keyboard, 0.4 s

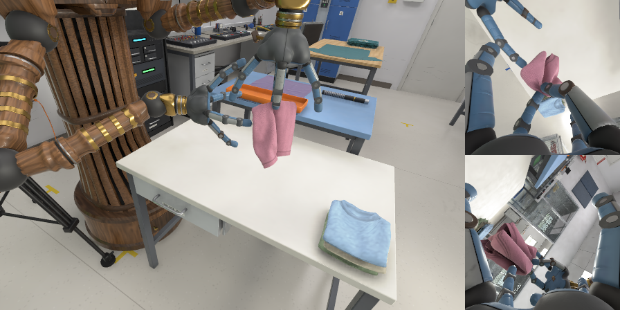R 53 308 721, 100 0 5, 0 -100 0, 195, tips 0 -141 158, 125 0 171, 0 140 161, -110 0 179. L 130 238 609, 0 100 0, 17 0 98, 0, tips 0 8 177, 115 0 177, -4 -12 178, -115 0 177. Base. Camera 1231, 4 57 82, 100 -6 0

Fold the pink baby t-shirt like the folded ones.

R> d20 f1 s7 L> x1
